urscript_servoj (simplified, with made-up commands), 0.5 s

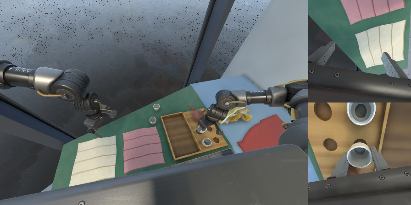R joints 75 60 -112 120 -62 -23 127, 352 -380 73, 0 0 -100, -31 95 0, 50. L joints 103 29 -116 130 -68 -3 -109, 400 205 222, 0 0 -100, -89 45 0, 110. Torso joints 825. Base. Camera 124 -12 733, 60 -10 -79, -16 -99 0
right: servoj([1.3118, 1.0546, -1.9569, 2.0952, -1.0798, -0.4041, 2.2132])
right: rq_move(139)
left: servoj([1.8010, 0.5081, -2.0171, 2.2725, -1.1908, -0.0531, -1.8990])
left: rq_move(0)
set_torso([0.825])
set_base([0.000, 0.000, 0.0000])

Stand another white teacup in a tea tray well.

right: servoj([1.2419, 1.0225, -1.9602, 2.0204, -1.0164, -0.4309, 2.1553])
right: rq_move(152)
left: servoj([1.8012, 0.5072, -2.0168, 2.2739, -1.1910, -0.0536, -1.8967])
set_base([0.000, 0.000, -0.0002])
